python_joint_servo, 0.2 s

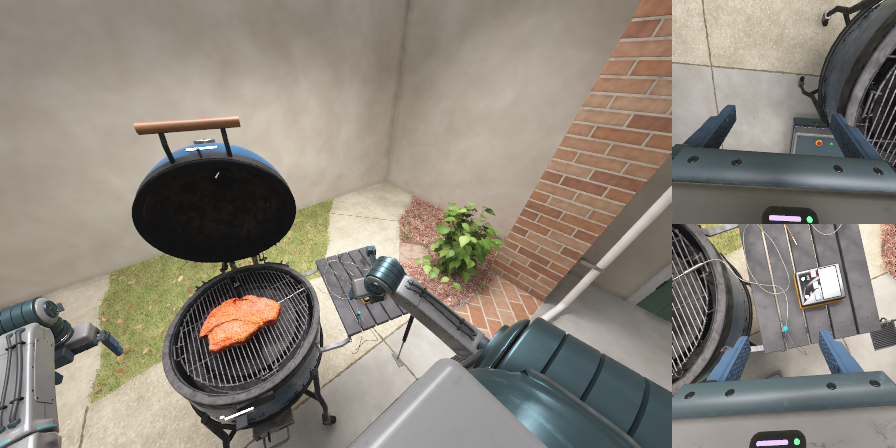R joints -5 36 133 22 -99 41, 444 -380 179, 43 -16 -89, -34 -94 0, 80. L joints 43 9 62 7 -105 -5, 713 336 121, 0 0 -100, 0 -100 0, 110. Torso joints 822. Camera 127 -50 765, 67 -46 -58, -56 -83 0
right.servo_j([-0.094, 0.636, 2.320, 0.391, -1.726, 0.715])
right.gripper.move(0.080)
left.servo_j([0.748, 0.162, 1.089, 0.122, -1.840, -0.079])
left.gripper.move(0.110)
torso.move(0.822)

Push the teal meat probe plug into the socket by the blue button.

right.servo_j([-0.097, 0.630, 2.315, 0.386, -1.720, 0.710])
left.servo_j([0.745, 0.161, 1.085, 0.121, -1.834, -0.078])
torso.move(0.798)
